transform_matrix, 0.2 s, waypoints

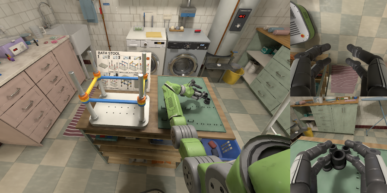R 596 -525 107, -2 -95 -31, -100 4 -6, 26, tips 18 -21 147, 18 21 146, -18 22 147, -18 -23 147. L 163 585 20, 0 0 -100, 26 97 0, 34, tips 18 25 146, 18 -25 146, -18 -25 147, -18 25 147. Base. Head -13 46. Camera 111 -18 671, 68 -16 -72, -23 -97 0
right matrix: -0.066 -0.998 -0.022 0.596 -0.310 0.041 -0.950 -0.525 0.948 -0.056 -0.312 0.107; gripper: 0.026; thumb: 0.018 -0.021 0.147; index: 0.018 0.021 0.146; middle: -0.018 0.022 0.147; ring: -0.018 -0.023 0.147
left matrix: -0.967 0.257 -0.004 0.163 0.257 0.967 0.003 0.585 0.005 0.002 -1.000 0.020; gripper: 0.034; thumb: 0.018 0.025 0.146; index: 0.018 -0.025 0.146; middle: -0.018 -0.025 0.147; ring: -0.018 0.025 0.147
base: 0.000 0.000 0.000
head: -0.235 0.800

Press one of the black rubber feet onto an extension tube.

right matrix: -0.176 -0.984 0.034 0.605 -0.441 0.048 -0.896 -0.513 0.880 -0.173 -0.442 0.133; index: 0.018 0.021 0.147; middle: -0.018 0.020 0.147; ring: -0.018 -0.020 0.146
left matrix: -0.967 0.257 -0.003 0.163 0.257 0.967 0.003 0.585 0.004 0.002 -1.000 0.020; gripper: 0.035; thumb: 0.018 0.025 0.147; index: 0.018 -0.025 0.147
